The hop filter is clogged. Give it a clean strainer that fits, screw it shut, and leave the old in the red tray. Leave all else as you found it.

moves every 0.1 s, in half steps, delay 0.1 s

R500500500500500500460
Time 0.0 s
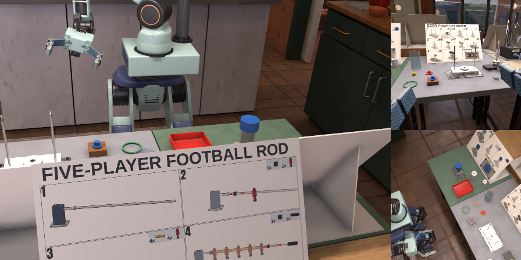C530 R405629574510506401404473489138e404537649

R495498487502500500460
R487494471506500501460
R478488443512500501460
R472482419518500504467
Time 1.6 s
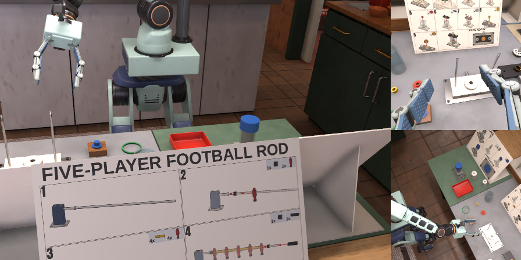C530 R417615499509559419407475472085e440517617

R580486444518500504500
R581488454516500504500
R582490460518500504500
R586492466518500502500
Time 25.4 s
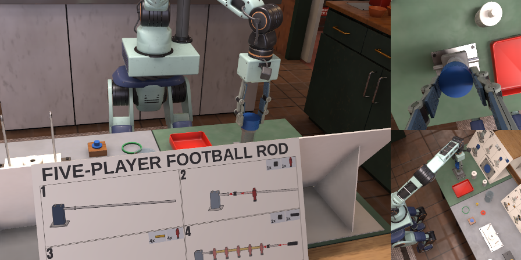C530 R545638511500600500409500458052e481545566

R500504500500486500500
hold
hold
R500494500500500500500
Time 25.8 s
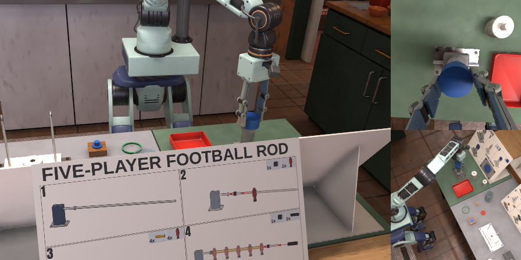C530 R545637511500600500419500441053e480546565

R500482502
R497460506
R494448516
R484460537e475466526
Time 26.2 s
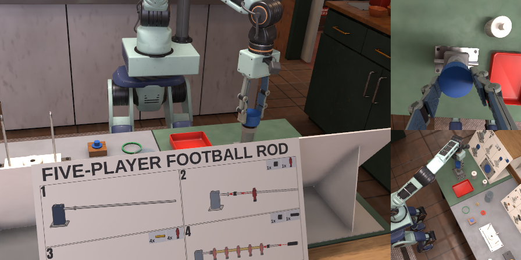C530 R545633511500600500419500441053e479544567

R476486560
R471522571502502500500
R471554573
R474580564
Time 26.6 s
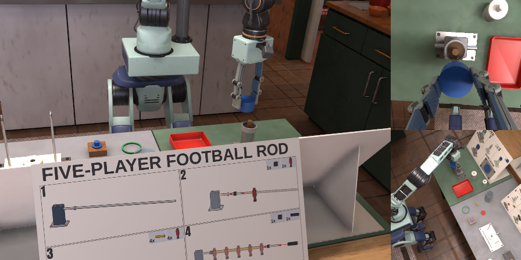C530 R541630522500600499419500442053e473536574

R477594552502502500500
R482600540
R489594531
R494580520
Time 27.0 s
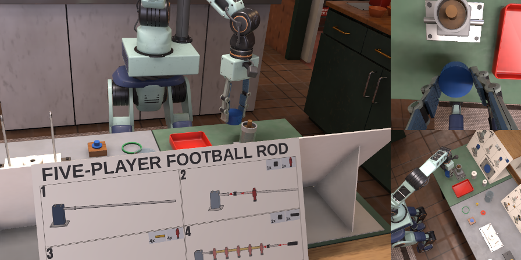C530 R536650534500600500418500443053e471535574

R497560508
R498536504
R498514500
R500504500
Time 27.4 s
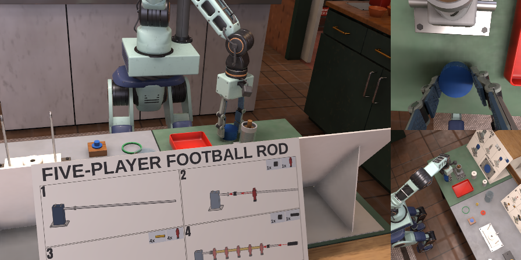C530 R535664537500600501418500443053e474539570

hold
hold
R500500500
hold
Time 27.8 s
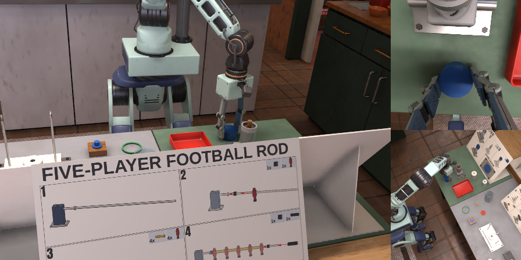C530 R535664537500600500418500443053e474540570

hold
hold
R500500500500500500517
hold
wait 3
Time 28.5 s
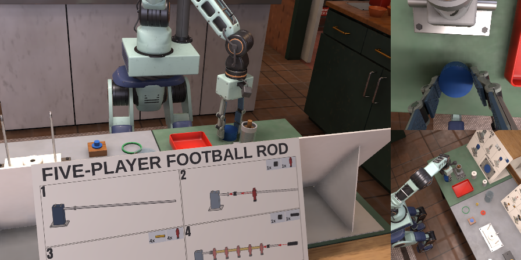C530 R535664537500600500418500443055e474540570

hold
hold
hold
R500492500496502498500
R500480500492504497500
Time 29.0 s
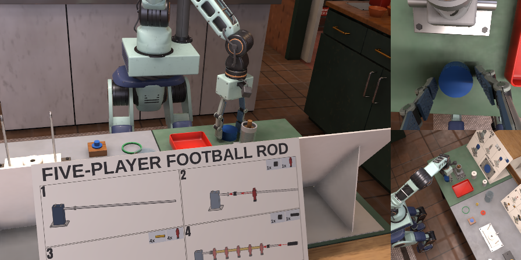C530 R535664537500600500418500443070e474540570

R498458502484506494500
R500440498479510490500
R503428490473512487500
R508424481471512485480
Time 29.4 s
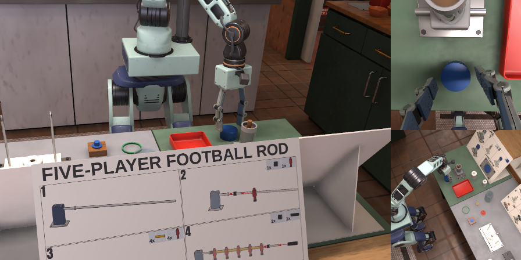C530 R535655537505599489415498447070e472531579

R513424471471512485500
R516426465471512487500
R518434460471514487500
R521442454471514485500
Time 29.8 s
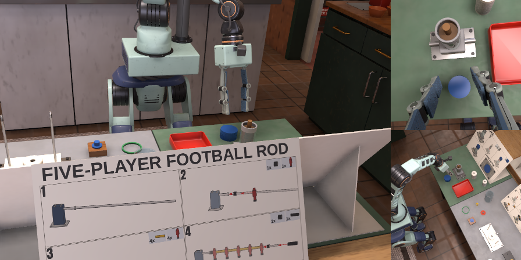C530 R537639531513593467411497455050e472520596

R523456448471512485500
R526472444471512487500
R523492452473512489500
R518508464475510489500
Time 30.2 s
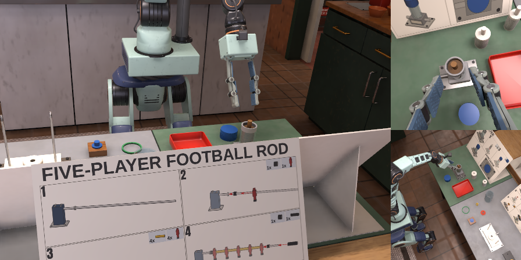C530 R542629520518582446406498465050e477518603

R510516481481508490500
R505516494488506495500
R500510498494502497500
hold
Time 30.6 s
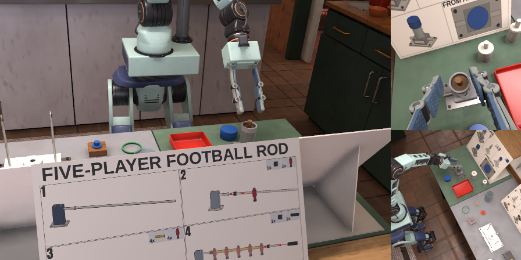C530 R545631515520573434404500471050e483519602

R498502500
hold
R500502500500500500486
R500506498
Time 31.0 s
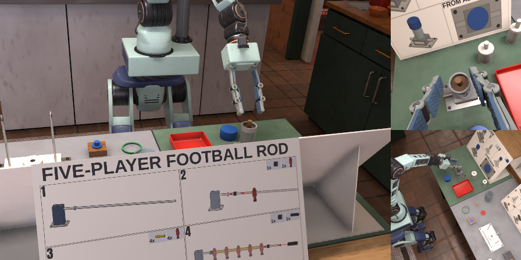C530 R545632514520572433404500471050e483519602

R501514494500500500478
R501522490
R501528488
R501522490
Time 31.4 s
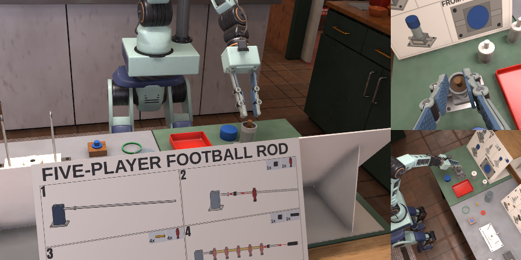C530 R545635513520572433404500471028e484521599

R503512494
R502504498
hold
R500500500
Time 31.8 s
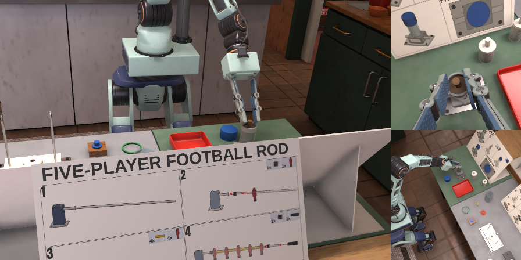C530 R545638512520572433404500471028e486522596

R500500500500500500479
hold
hold
hold
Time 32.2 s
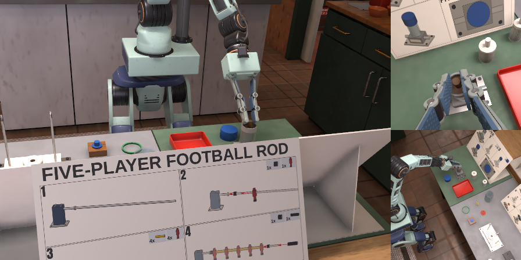C530 R545638512520572433404500471013e486522596

hold
hold
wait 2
R500494500
R500484500
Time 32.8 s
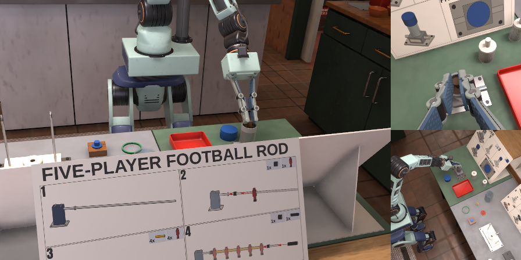C530 R545638512520572433404500471012e486522596

R500464500
R500444498
R500422498500502500500
R496412500500504500500
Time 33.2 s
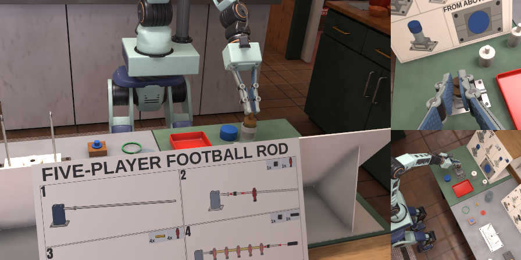C530 R545629512520572434404500471012e484520601

R484422500500508500500
R468446499500510500500
R446482497500512500500
R428514499500512502500
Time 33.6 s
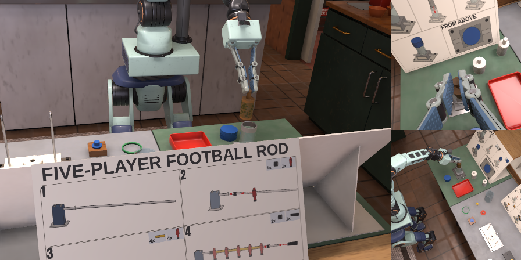C530 R540614512516572432403500477012e478515611

R416538500500512502500
R411548501500514500500
R409556501500514500500
R418556500502514500500
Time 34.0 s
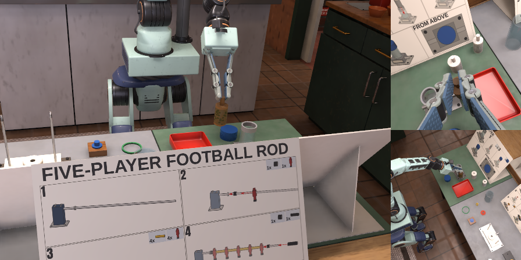C530 R522622512510572431401500487012e476514613

R428558501502514502500
R446554501500512502500
R470542501500508500500
R486528501
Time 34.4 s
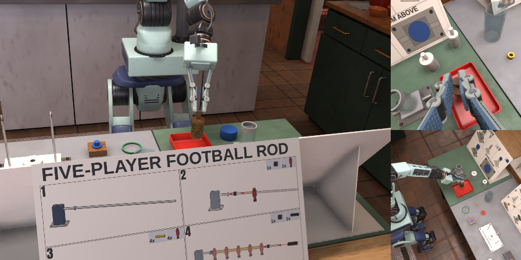C530 R508634512503572431400500495012e476516609

R494514501
hold
hold
hold
R500510500
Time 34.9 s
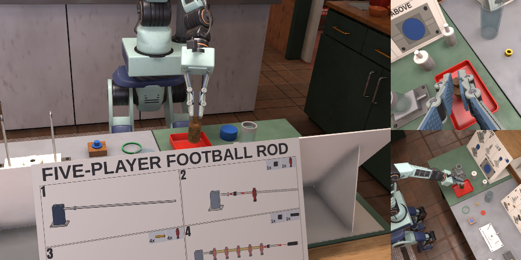C530 R507637512503572431400500496012e476517606

R500524500
R500540500
R498544500
R500534500
